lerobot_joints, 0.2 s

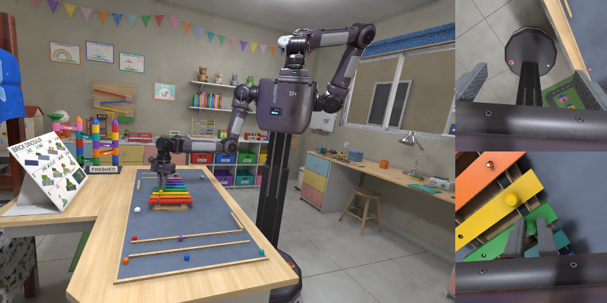R joints 10 5 52 85 -32 -93 -19, 398 -519 65, 8 0 -100, -2 -100 0, 14. L joints 164 13 -124 110 -50 63 -172, 374 26 523, 0 0 -100, 0 -100 0, 110. Torso joints 832. Base. Camera 1313 32 484, -95 -24 -20, -27 96 10
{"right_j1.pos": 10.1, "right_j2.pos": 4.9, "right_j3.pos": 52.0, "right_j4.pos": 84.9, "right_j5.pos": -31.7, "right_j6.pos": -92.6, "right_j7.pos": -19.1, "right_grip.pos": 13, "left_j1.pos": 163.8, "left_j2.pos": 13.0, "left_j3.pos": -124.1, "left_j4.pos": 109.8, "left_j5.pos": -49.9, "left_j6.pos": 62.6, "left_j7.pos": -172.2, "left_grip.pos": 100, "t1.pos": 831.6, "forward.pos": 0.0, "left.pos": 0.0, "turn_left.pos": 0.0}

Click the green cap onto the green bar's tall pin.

{"right_j1.pos": 9.3, "right_j2.pos": 5.4, "right_j3.pos": 51.3, "right_j4.pos": 83.4, "right_j5.pos": -31.4, "right_j6.pos": -90.7, "right_j7.pos": -18.9, "right_grip.pos": 0, "left_j1.pos": 163.7, "left_j2.pos": 12.6, "left_j3.pos": -124.1, "left_j4.pos": 109.4, "left_j5.pos": -49.9, "left_j6.pos": 62.7, "left_j7.pos": -172.3, "left_grip.pos": 100, "t1.pos": 831.5, "forward.pos": 0.1, "left.pos": 0.1, "turn_left.pos": 0.0}
